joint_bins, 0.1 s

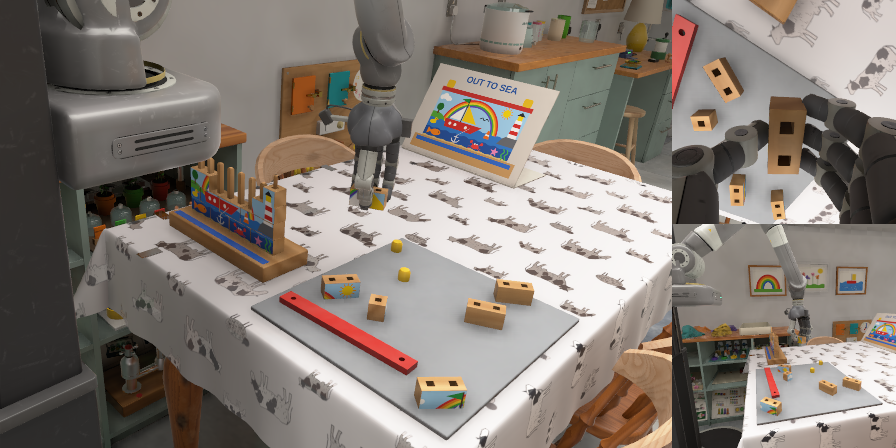R joints 1 45 2 111 -8 26 -34, 566 8 181, 3 1 -100, 88 48 3, 25, tips 0 -24 175, 30 24 178, 0 24 178, -30 24 178. Torso joints 936. Base. Camera -275 -646 612, 68 59 -43, 68 -73 8

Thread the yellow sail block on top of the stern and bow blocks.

113 122 124 131 133 131 147 17 128 128 128 128 128 128 128 128 128 128 128 128 128 128 128 128
